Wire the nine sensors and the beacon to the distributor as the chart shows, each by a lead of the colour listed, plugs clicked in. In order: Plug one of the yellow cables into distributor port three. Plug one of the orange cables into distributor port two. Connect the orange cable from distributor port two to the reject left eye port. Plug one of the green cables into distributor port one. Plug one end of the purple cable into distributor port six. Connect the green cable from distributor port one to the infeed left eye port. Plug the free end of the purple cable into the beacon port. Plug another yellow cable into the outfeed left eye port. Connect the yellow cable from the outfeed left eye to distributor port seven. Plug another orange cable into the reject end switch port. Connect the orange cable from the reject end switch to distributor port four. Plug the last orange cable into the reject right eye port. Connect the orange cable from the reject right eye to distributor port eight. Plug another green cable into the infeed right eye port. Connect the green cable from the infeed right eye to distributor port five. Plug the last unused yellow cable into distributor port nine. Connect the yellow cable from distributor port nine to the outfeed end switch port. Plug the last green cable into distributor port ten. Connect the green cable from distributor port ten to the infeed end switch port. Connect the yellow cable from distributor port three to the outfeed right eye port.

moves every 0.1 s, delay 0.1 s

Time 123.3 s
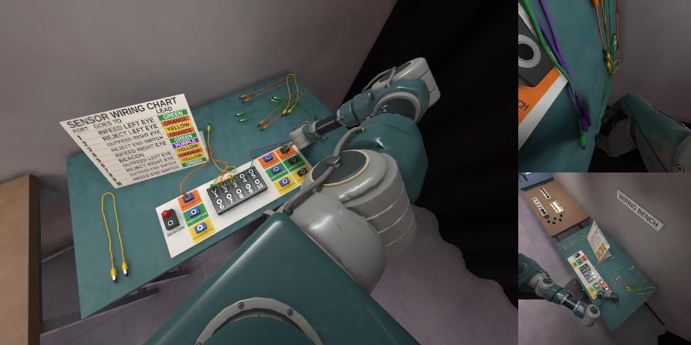C564 R567668386575563521473500596012t515528624i516566625m506543574r490540566l479539560e577567330 E456564

R501499499500500501500
R509500497500502503500
R518502495499505505500
R523502494498506507500
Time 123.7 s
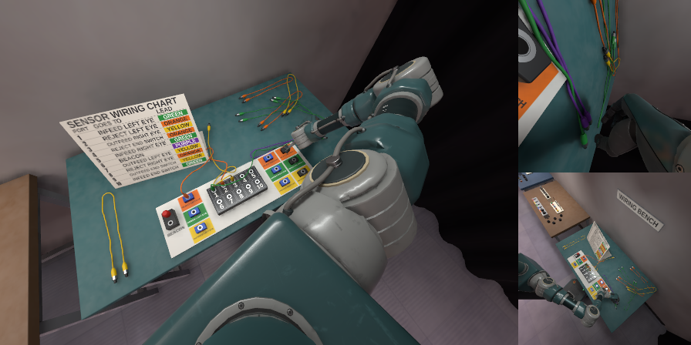C564 R569669386573565519475500597012t515528624i516566625m506543574r490540566l479539560e578566329 E456564

R523503495498506507500
R520508496499505506500
R514514495499504505500
R507516493
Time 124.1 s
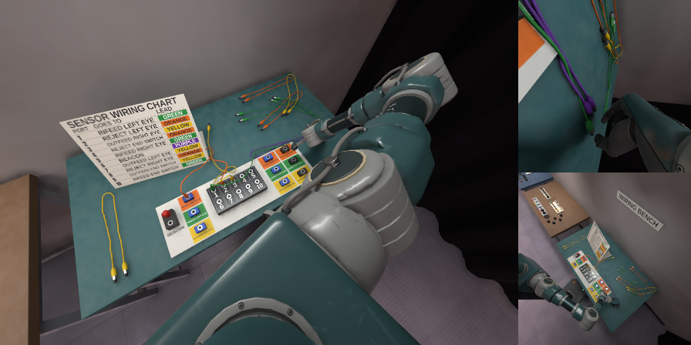C564 R578672384568572512483500599012t515528624i516566625m506543574r490540566l479539560e581563328 E456564

R501515490
R498509484
R498501479
R498494479
